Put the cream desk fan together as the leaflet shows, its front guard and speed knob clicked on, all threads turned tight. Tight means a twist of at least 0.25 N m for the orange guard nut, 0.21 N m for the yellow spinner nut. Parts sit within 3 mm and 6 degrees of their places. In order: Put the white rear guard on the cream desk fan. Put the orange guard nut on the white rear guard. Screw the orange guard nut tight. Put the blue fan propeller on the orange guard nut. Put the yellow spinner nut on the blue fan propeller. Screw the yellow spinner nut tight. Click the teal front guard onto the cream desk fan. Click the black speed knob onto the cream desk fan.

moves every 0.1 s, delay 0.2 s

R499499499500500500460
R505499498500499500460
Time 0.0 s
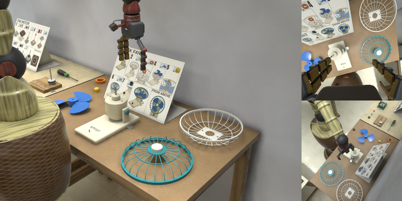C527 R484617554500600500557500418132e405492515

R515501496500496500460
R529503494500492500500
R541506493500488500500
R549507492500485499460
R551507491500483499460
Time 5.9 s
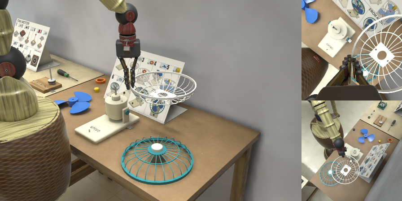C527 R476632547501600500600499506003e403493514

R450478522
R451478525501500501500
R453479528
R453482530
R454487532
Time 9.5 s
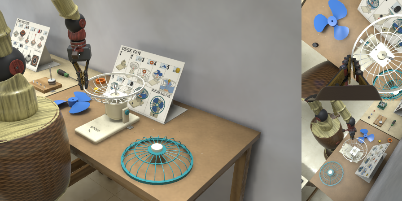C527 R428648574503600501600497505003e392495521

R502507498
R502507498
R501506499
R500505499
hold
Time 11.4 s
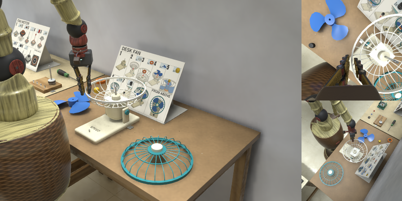C527 R429654574503600501600497505016e395497526

R498468504500500500540
R498468511500500501540
R499475529500499501540
R499486544500499501540
R498497555500500500540
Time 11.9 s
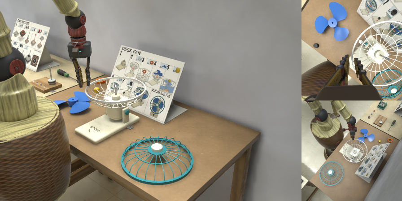C527 R429642577503600501600497505023e390493520

R498503556500500501540
R498507556500500501534
R498509555
R498512555
R498514555
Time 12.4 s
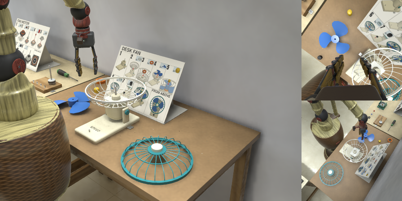C527 R428642605502600499600498506066e396499541

R498515555502499501500
R499516555
R499516555
R499516554
R498517554
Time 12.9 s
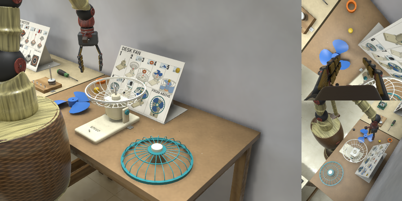C527 R427651637501600499600499507078e400511563

R499518554
R499519554
R499519553
R499520553501499501500
R499522552
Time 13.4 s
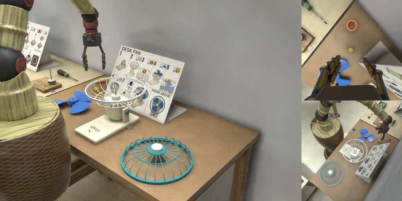C527 R427660662501600499600499506078e402528583

R499524550
R499525546
R499524538
R499522527
R499517515
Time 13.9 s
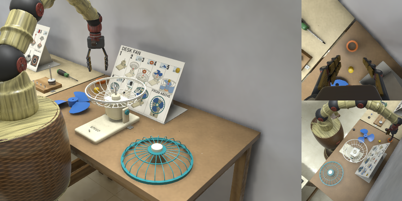C527 R426672688500600498600500507078e404552600

R500511506
R501505501502500500500
hold
hold
hold
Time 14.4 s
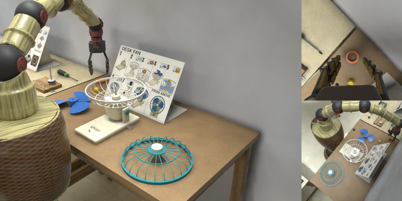C527 R426679694500600500600500507078e404559603

R500507498
R501515497
R501522497
R501521499500500500467
R500517498
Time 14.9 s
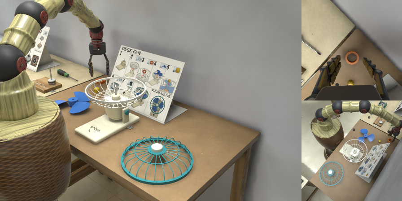C527 R426684694500600500600500507078e404562604

R500510498
R500502498
hold
hold
R500498499
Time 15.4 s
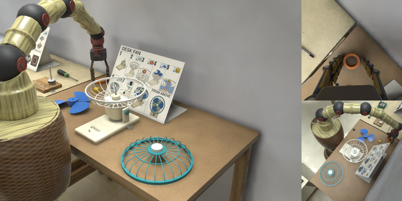C527 R427691694500600500600500507060e405566605

hold
hold
R499487498501499500500
R500475497501497500500
R501457493500493500500
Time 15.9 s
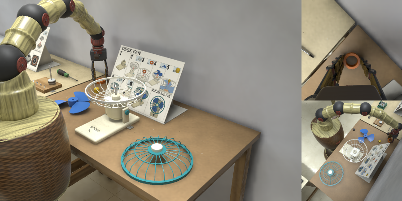C527 R427691694500600500600500507056e405565605

R503449486499489500500
R505444479500486500500
R508447472499484500500
R510451465499482500500
R512455461499481500500
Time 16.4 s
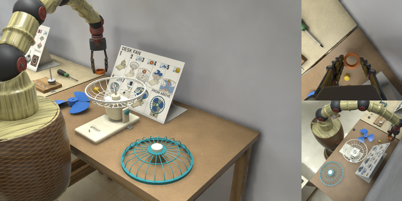C527 R428669688500600501597499524056e404545596

R513459456499481500500
R513463453498480500500
R513467452498480500500
R513471451499479500500
R514474451499479500500
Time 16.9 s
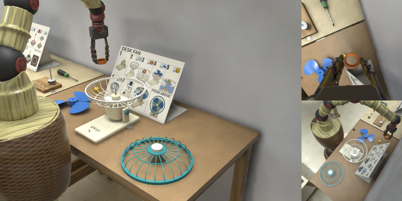C527 R434649668500600501583499555056e405523578

R514476451499479500500
R515479451499480499500
R515480451499480499500
R515481449498479500500
R515481449498479500500
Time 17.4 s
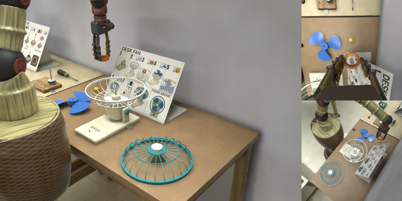C527 R442637644501600501558499581056e405509559

R515483448499480500500
R515484447499480500500
R515485445499479500500
R516486444499479499500
R517489443499480499500
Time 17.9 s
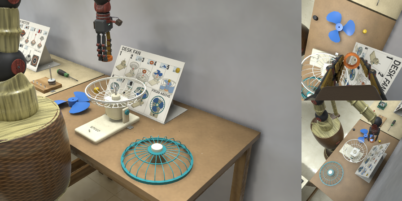C527 R449629618500600501526499597056e403499540

R518492442499481499500
R517499442498482500500
R517506443498483500500e501494482
R515518450498484500500e508498491
R512529461499486499500e512504500
